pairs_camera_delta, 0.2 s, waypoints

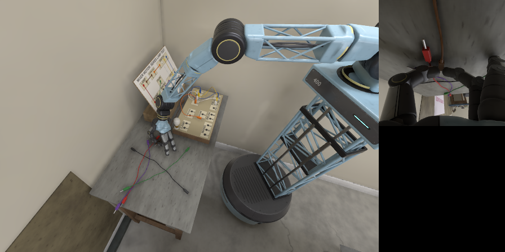R -200 109 1061, -24 86 45, 84 41 -34, 4, tips 0 -17 158, 30 111 168, 0 11 160, -30 101 173. Base. Camera 1732, 6 -61 -79

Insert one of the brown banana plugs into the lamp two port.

position x=+6 y=+18 z=-16 rotation rx=+0.3 ry=-3.0 rz=-4.0 grip=-4 thumb thumb_x=+0 thumb_y=+6 thumb_z=-3 index index_x=+0 index_y=-4 index_z=+2 middle middle_x=+0 middle_y=-8 middle_z=-5 ring ring_x=+0 ring_y=-5 ring_z=+2 | base forward=+0 left=+0 turn_left=+0.0
